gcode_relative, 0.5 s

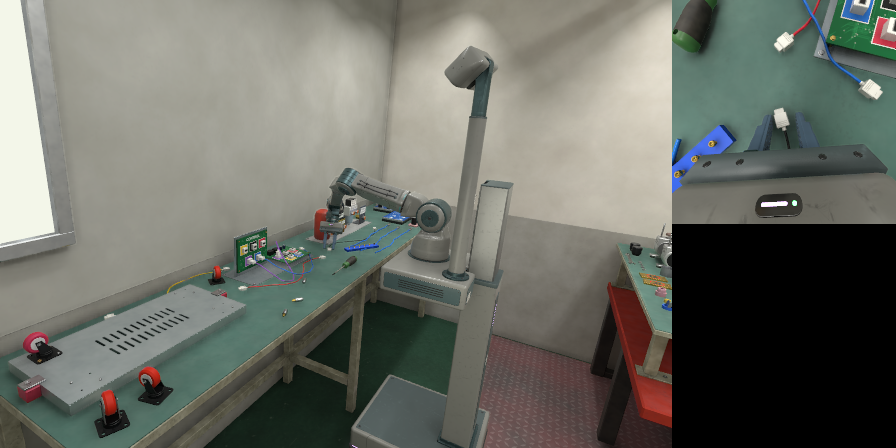R 603 -155 14, -17 45 -87, 93 36 1, 33. Base. Camera -297 1441 658, 46 -84 -28, -87 -49 6

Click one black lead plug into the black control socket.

G91 G1 X0.7 Y0.8 Z1.1 A0.0 B0.0 C0.0 S0.0
